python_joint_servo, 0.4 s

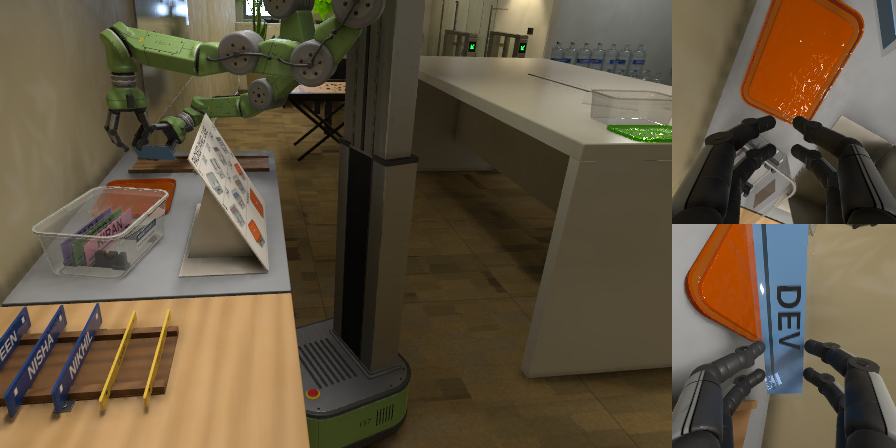R joints 59 -15 51 45 100 -101 -56, 481 -417 948, 82 43 -38, 42 1 91, 43, tips 18 -28 147, 18 31 146, -18 30 147, -18 -31 147. L joints -36 36 47 15 39 -119 84, 560 -142 1043, 3 0 -100, -99 -14 -3, 18, tips 19 16 147, 18 -17 147, -18 -16 147, -18 17 147. Torso joints 822. Base. Camera 694 1243 1410, -44 -80 -41, -88 47 3
right.servo_j([1.037, -0.267, 0.894, 0.778, 1.737, -1.759, -0.979])
right.gripper.move(0.043)
right.move_thumb(0.018, -0.028, 0.147)
right.move_index(0.018, 0.031, 0.146)
right.move_middle(-0.018, 0.030, 0.147)
right.move_ring(-0.018, -0.031, 0.147)
left.servo_j([-0.621, 0.626, 0.821, 0.270, 0.689, -2.078, 1.465])
left.gripper.move(0.018)
left.move_thumb(0.019, 0.016, 0.147)
left.move_index(0.018, -0.017, 0.147)
left.move_middle(-0.018, -0.016, 0.147)
left.move_ring(-0.018, 0.017, 0.147)
torso.move(0.822)
base.move(0.000, 0.000, 0.000)

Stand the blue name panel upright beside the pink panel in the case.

right.servo_j([0.999, -0.395, 0.861, 0.776, 2.106, -1.811, -1.297])
right.gripper.move(0.028)
right.move_thumb(0.019, -0.011, 0.141)
right.move_index(0.018, 0.008, 0.139)
right.move_middle(-0.018, 0.006, 0.139)
right.move_ring(-0.018, -0.006, 0.139)
left.servo_j([-0.794, 0.675, 0.761, 0.282, 0.704, -2.092, 1.893])
left.move_middle(-0.018, -0.017, 0.147)
torso.move(0.821)
